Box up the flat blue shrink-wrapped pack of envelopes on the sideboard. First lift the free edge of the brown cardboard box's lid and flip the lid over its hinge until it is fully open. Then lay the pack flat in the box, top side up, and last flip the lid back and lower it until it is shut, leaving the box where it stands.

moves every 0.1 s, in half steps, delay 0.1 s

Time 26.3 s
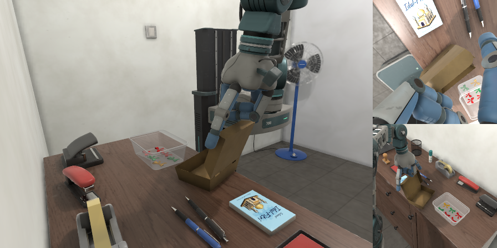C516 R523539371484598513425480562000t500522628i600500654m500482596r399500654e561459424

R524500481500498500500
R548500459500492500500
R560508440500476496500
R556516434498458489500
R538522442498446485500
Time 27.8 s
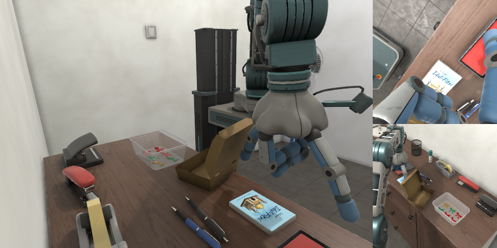C516 R539554342507600504412508453000t500522628i605500652m500482595r395500651e549474408

R500504496498492497500
hold
hold
Ri493500504r507500504
Ri494500502r512500506
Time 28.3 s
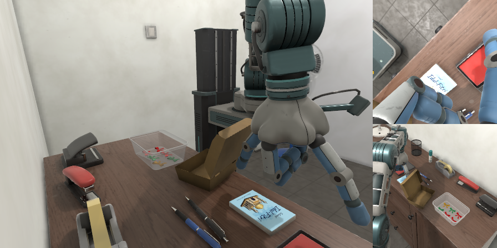C516 R539556340510599503417510445000t500522628i605500652m500482595r395500651e547476406

Ri485500507
Ri485500506
Ri485500506
Ri485500505
Ri484500504
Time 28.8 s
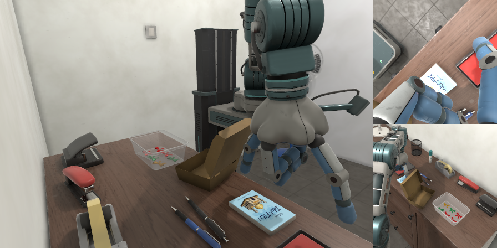C516 R539556340510599503417510445000t500522628i587500660m500482595r406500657e547476406

Ri484500504
Ri486500503
Ri489500501
hold
Ri495500500
